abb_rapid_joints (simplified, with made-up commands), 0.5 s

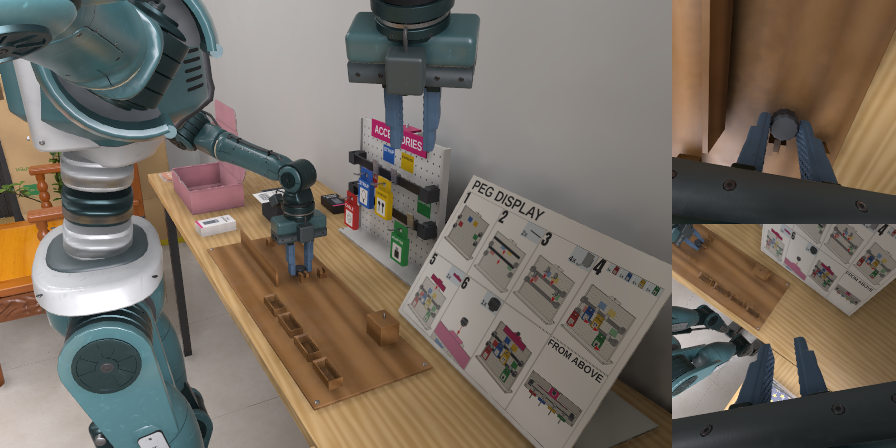R joints 55 112 -39 128 -57 75 -30, 306 -354 440, 25 33 -91, 79 -61 -1, 22. L joints 26 39 -63 101 42 -80 -31, 350 178 22, -1 -1 -100, 100 8 -1, 28. Torso joints 500. Base. Camera 31 -830 574, 34 85 -39, 93 -37 0
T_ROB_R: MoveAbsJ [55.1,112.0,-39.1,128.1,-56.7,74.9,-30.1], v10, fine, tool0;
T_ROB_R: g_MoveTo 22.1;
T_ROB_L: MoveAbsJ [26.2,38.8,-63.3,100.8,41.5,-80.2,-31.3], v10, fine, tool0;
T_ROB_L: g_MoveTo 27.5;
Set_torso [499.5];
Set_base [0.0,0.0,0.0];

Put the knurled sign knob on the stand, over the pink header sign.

T_ROB_L: MoveAbsJ [27.2,40.2,-62.3,104.6,43.0,-83.3,-30.0], v40, fine, tool0;
T_ROB_L: g_MoveTo 0.4;
Set_base [-0.2,-0.1,0.0];
